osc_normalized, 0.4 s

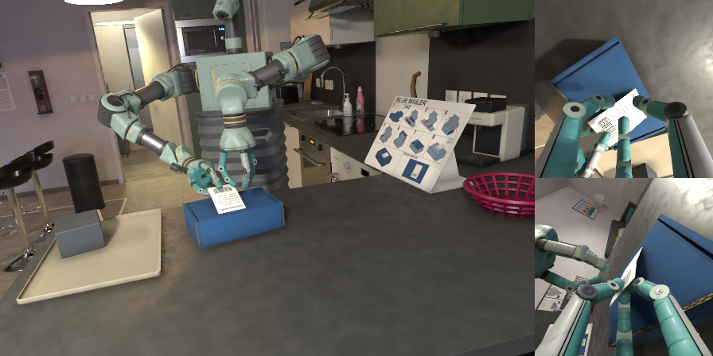R 556 55 113, 66 72 -21, -19 -12 -98, 0, tips 0 -8 147, 6 4 146, -6 4 146. L 591 137 144, 2 2 -100, 83 55 3, 30, tips 0 23 147, 20 -12 146, -20 -12 147. Base. Camera 1525 411 451, -93 -20 -30, -19 98 -9

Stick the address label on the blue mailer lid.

[-0.016, -0.017, -0.055, -0.075, 0.124, 0.000, 1.00, 0.000, 0.000, 0.000, 0.000, 0.000, 0.000, 0.000, 0.000, 0.000, 0.102, -0.167, -0.008, 0.000, 0.000, 0.000, 0.58, 0.000, 0.000, 0.000, 0.000, 0.000, 0.000, 0.000, 0.000, 0.000, 0.000, 0.000, 0.000]
